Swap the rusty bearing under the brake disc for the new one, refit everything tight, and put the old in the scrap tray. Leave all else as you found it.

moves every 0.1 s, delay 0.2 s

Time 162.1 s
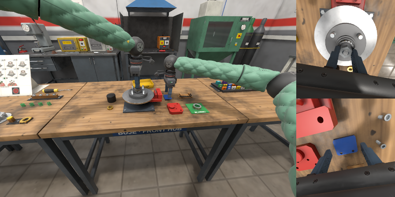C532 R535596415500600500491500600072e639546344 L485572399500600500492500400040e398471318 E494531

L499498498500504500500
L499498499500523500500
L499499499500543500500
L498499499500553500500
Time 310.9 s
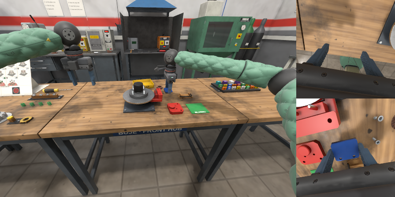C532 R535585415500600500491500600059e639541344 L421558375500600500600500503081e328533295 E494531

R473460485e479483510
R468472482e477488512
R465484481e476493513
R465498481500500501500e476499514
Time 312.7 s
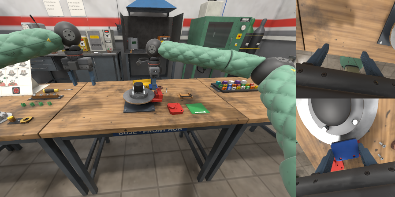C532 R509574402500600500491500600059e624534352 L421559376500600500600500503081e328533296 E494531

hold
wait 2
R501503499
R500509498
R500513498
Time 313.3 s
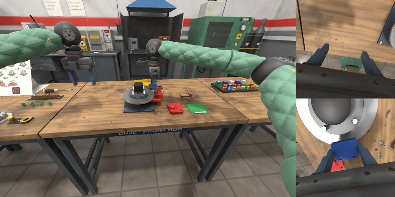C532 R509574402500600500491500600059e624534352 L421559376500600500600500503081e328533296 E494531

R501514499
R501513500e497508503
R501511499500500500500e496506503
R501510499e496506503
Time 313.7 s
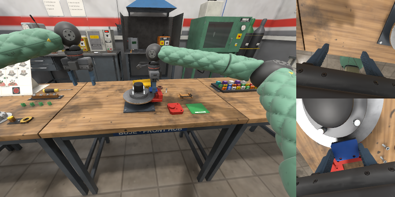C532 R509580401500600500491500600059e625537352 L421559376500600500600500503081e328533296 E494531

R501508499
R501504499
hold
hold
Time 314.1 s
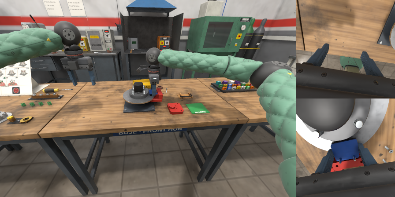C532 R509585401500600500491500600059e625538352 L421558376500600500600500503081e328533296 E494531

R501499499500500500513
hold
hold
hold
R501499499
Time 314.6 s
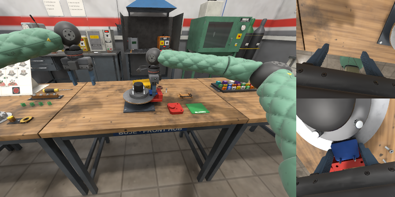C532 R509585402500600500491500600072e625538353 L421558376500600500600500503081e328533296 E494531

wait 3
R501492499
R501485499
R502479498
R506478496500500500538
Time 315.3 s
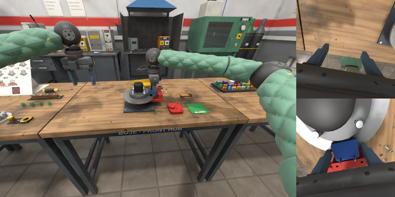C532 R509584401500600500491500600072e625538352 L421558376500600500600500503081e328533296 E494531

R516483491
R528489485e522499487
R539498478e532504481
R545505474e539509476
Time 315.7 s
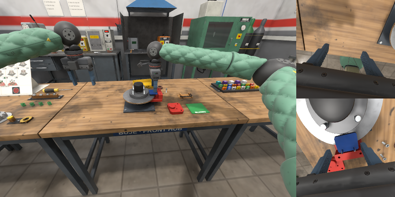C532 R511576400500600500491500600072e627536351 L421559376500600500600500503081e328533296 E494531

R547514473e542515473
R546518474e540517472
R539520478e533515475
R529519483
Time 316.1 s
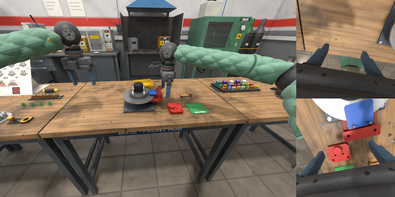C532 R528578390500600500491500600110e643538340 L421558376500600500600500503081e328533296 E494531

R518518489
R510514493
R504507497
hold
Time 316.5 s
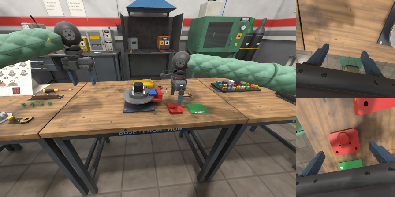C532 R541587383500600500491500600110e655543330 L421558376500600500600500503081e327533296 E494531

hold
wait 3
R499499499
R498499499
hold
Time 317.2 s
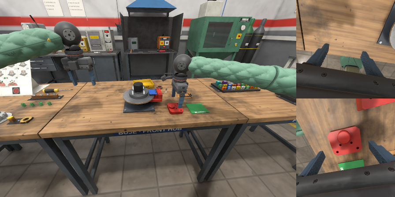C532 R542589383500600500491500600110e656544330 L421558376500600500600500503081e328533296 E494531

R500498499
hold
R500499499
R500503498
R501508498
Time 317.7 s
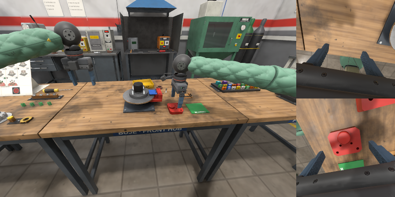C532 R542589383500600500491500600110e656544330 L421558376500600500600500503081e328533296 E494531

R501515499
R501521499
R500522499
R500517499
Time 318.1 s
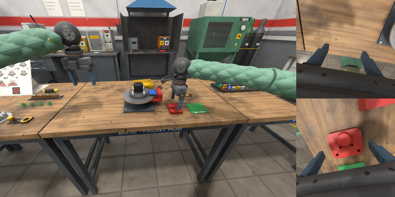C532 R542594383500600500491500600110e656546330 L421558376500600500600500503081e328533296 E494531

R500512499e498506503
R500509499e499502502
Re497502503
R501500499501500500500
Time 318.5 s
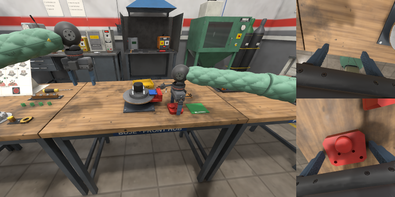C532 R542602382500600500491500600110e656549330 L421559376500600500600500503081e328533296 E494531

hold
hold
hold
R500499499500500500460
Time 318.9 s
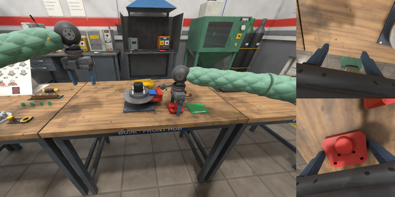C532 R542602382500600500491500600110e657549330 L421558376500600500600500503081e328533296 E494531

R500499500500500500460
R500499500500500500460
R500499499500500500460
R500499499500500500490
R500499499500500500490
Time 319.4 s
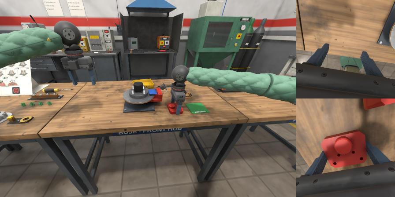C532 R542602383500600500491500600092e657549330 L421558376500600500600500503081e328533296 E494531

R500499499500500500490
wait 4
R500493499
R500485499
R499473500
R497462500
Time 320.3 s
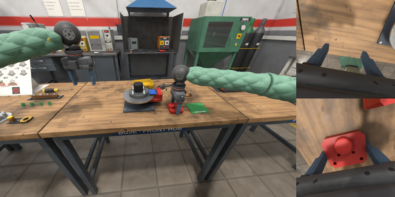C532 R542601382500600500491500600092e657549330 L421558376500600500600500503081e328533296 E494531

R493453503e488481509
R488449506e483478513
R480449512e476479519
R474454516e470481523
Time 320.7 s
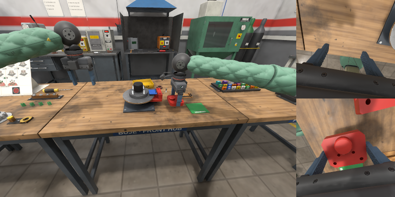C532 R540585384500600500491500600092e655544331 L421558376500600500600500503081e327533296 E494531

R467461521e463481527
R461469524e458483529
R459481525
R461494524
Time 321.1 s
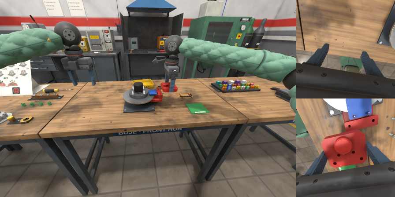C532 R528568392500600500491500600092e644534339 L421559376500600500600500503081e328533296 E494531

R469506519
R480515512
R492517506
R499513501
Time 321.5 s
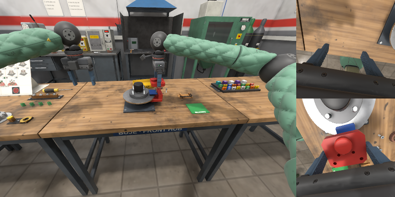C532 R514568401501600500491500600092e629531349 L421559376500600500600500503081e328533295 E494531

R501506499e497505503
Re497501502
R501498499
hold
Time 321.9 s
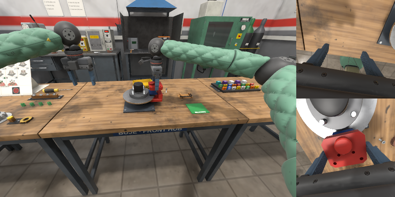C532 R512573402500600500491500600092e626534350 L421559375500600500600500503081e328533295 E494531

hold
hold
R502497499
R503498499
hold
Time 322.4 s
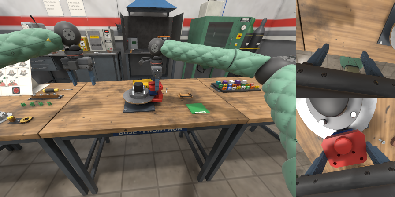C532 R512573402500600500491500600092e627533350 L421559376500600500600500503081e328533295 E494531

hold
R501497499
hold
R501500499
R500505499499500500500
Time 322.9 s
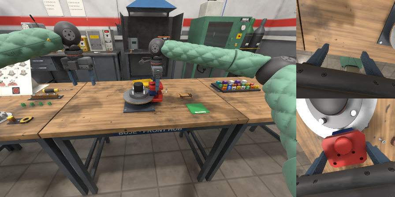C532 R513573402500600500491500600092e627533350 L421559376500600500600500503081e328533295 E494531

R500509499
R500511499
R501511499
R501509499
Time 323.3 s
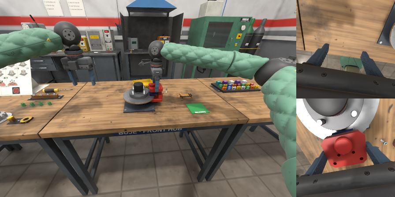C532 R512577402500600499491501600092e627535351 L421559376500600500600500503081e328533295 E494531

R501506499
R501502499
hold
R501498499500500501500
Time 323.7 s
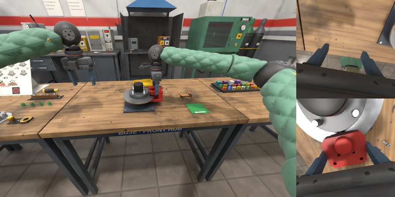C532 R512581402500600499491501600092e627538351 L421559375500600500600500503081e328533295 E494531

hold
hold
R501499499500500500513
hold
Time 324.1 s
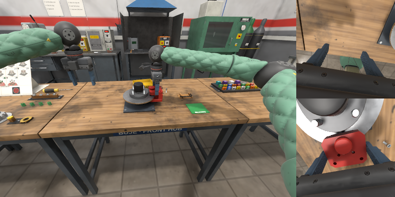C532 R512581402500600500491500600092e628538351 L421559376500600500600500503081e328533296 E494531

hold
hold
hold
hold
hold
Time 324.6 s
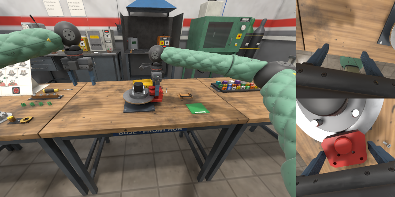C532 R512581402500600500491500600105e628538351 L421559376500600500600500503081e328533296 E494531

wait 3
R500499499
hold
hold
R501498499
hold
R501497499
R501493499
R501486499
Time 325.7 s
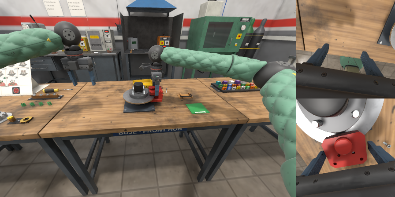C532 R512581402500600500491500600105e627538351 L421559376500600500600500503081e328533296 E494531

R501477499e495491501
R501470499e494488501
R502467503e492488502
R504469510500500500460e491490503
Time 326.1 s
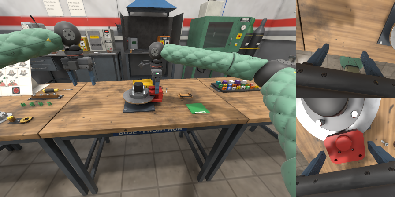C532 R512576402500600500491500600105e627535351 L421559376500600500600500503081e328533295 E494531

R507473523500499500460e488493505
R511480536500499500460e485496507
R513491545500499500460e484503509
R514502549501499500461e484508510
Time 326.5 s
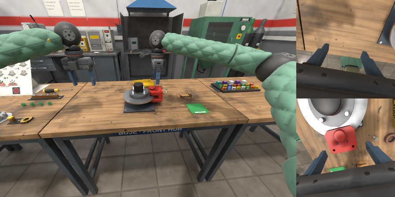C532 R513564407500600499490501600086e625530351 L421559376500600500600500503081e328533296 E494531

R513516545501499500500e484512511
R512529540501499500500e484517512
R509539531e490522509
R507545522501499500500e491524509
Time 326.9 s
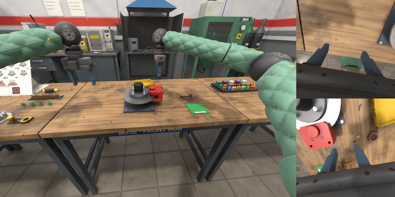C532 R519564427500600499489501599031e620531353 L421559376500600500600500503081e328533296 E494531

R505542512
R503536505
R502526501
R501517500
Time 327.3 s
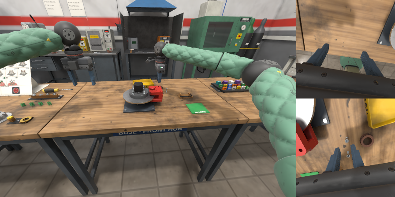C532 R521582437500600499488501599026e618539356 L421558375500600500600500503081e328533295 E494531

R501507500
hold
hold
R501502498
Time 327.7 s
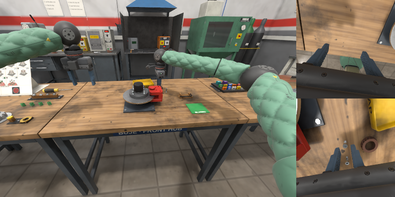C532 R521590438500600500488500599026e619543356 L421558375500600500600500503081e328533295 E494531

R501505498
R501508498
R501509498
R501508499
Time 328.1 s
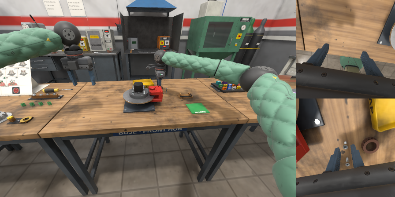C532 R521592438500600500488500599026e619544356 L421558375500600500600500503081e328533295 E494531

R501506499
R501503499
hold
hold
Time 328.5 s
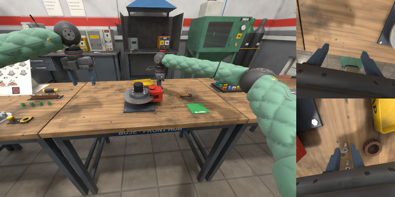C532 R521596437500600500488500599026e619546356 L421558375500600500600500503081e328533295 E494531

R501498499500500500474
hold
hold
hold
hold
